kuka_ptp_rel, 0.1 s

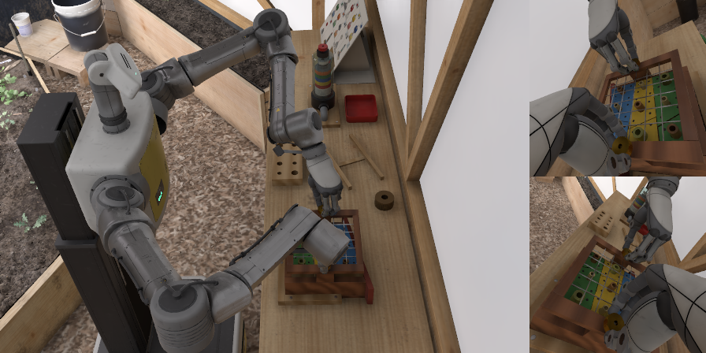R joints 80 80 -76 118 118 -51 -34, 563 -239 135, -1 -1 -100, 18 98 -1, 18, tips 16 35 134, 26 69 135, 6 68 135, -11 44 63. L joints 99 47 -95 121 66 -40 50, 566 -48 136, 0 1 -100, -51 86 1, 18, tips 16 -35 133, 25 -70 135, 7 -68 134, -11 -44 64. Torso joints 646. Base. Camera 517 -1117 1268, -7 73 -69, 100 3 -7

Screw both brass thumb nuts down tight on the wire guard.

R: PTP_REL {A1 0.57, A2 1.02, A3 -1.74, A4 2.76, A5 -6.89, A6 2.46, A7 10.43}
R: GRIP(2.9)
R: SET_thumb({thumb_x 0.0, thumb_y -1.9, thumb_z 0.9})
R: SET_index({index_x 0.8, index_y 1.4, index_z 1.0})
R: SET_middle({middle_x 0.4, middle_y 1.8, middle_z 1.0})
L: PTP_REL {A1 0.98, A2 -0.36, A3 0.01, A4 -1.98, A5 9.86, A6 1.77, A7 -13.16}
L: GRIP(2.7)
L: SET_thumb({thumb_x 0.0, thumb_y 0.9, thumb_z 0.0})
L: SET_middle({middle_x -0.4, middle_y -0.4, middle_z 1.1})
L: SET_ring({ring_x 0.0, ring_y -0.8, ring_z -1.9})
